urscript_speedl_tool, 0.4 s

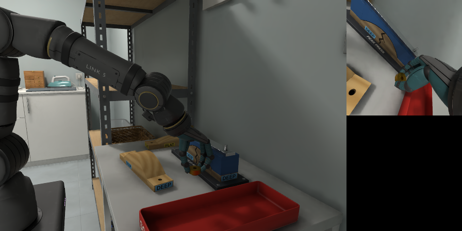R 54 234 513, 0 100 0, 92 0 40, 21, tips 13 21 104, 17 55 105, 4 56 105. Base. Camera 1118, 0 20 98, 100 -1 0

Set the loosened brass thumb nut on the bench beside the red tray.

speedl(in_tool([-0.005, -0.029, 0.071, 0.00, 0.00, 0.00]), a=5)
rq_move(235)
set_thumb([0.000, 0.000, 0.000])
set_index([0.000, 0.000, 0.000])
set_middle([0.000, 0.000, 0.000])
set_base([0.000, 0.000, 0.000])
